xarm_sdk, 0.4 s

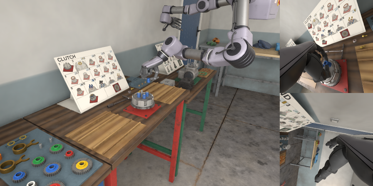R 643 -365 338, -59 -67 -45, 68 -71 16, 96, tips 15 -12 123, 26 105 124, 5 106 125, -16 106 122, -40 102 103. L 329 474 140, -3 12 -99, -76 -65 -6, 4, tips 15 -32 108, 22 -57 110, 5 -45 62, -12 -43 55, -28 -40 51. Base. Camera -267 1234 492, 60 -70 -40, -75 -66 2
right.set_servo_cartesian([642.6, -364.8, 338.2, 159.8, 61.5, 26.0])
right.set_gripper_position(850)
right.move_thumb(15.0, -12.1, 123.1)
right.move_index(25.9, 105.4, 124.4)
right.move_middle(5.0, 106.3, 125.3)
right.move_ring(-16.1, 106.2, 121.7)
right.move_little(-39.7, 102.0, 103.2)
left.set_servo_cartesian([328.5, 473.5, 140.1, -176.7, 6.4, -49.1])
left.set_gripper_position(32)
left.move_thumb(14.9, -32.2, 108.0)
left.move_index(21.8, -57.1, 109.7)
left.move_middle(5.0, -44.7, 62.4)
left.move_ring(-11.8, -43.1, 55.3)
left.move_little(-27.7, -40.0, 51.0)
base.move(0.0, 0.0, 0.0)

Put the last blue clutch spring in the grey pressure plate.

right.set_servo_cartesian([642.6, -364.7, 338.3, 159.8, 61.5, 26.0])
right.move_thumb(15.0, -12.0, 123.1)
left.set_servo_cartesian([327.7, 517.6, 131.8, -175.0, 10.7, -24.2])
left.set_gripper_position(0)
left.move_thumb(16.5, -39.9, 105.3)
left.move_index(20.8, -49.3, 104.9)
left.move_ring(-11.6, -42.3, 55.9)
left.move_little(-27.5, -40.1, 50.9)
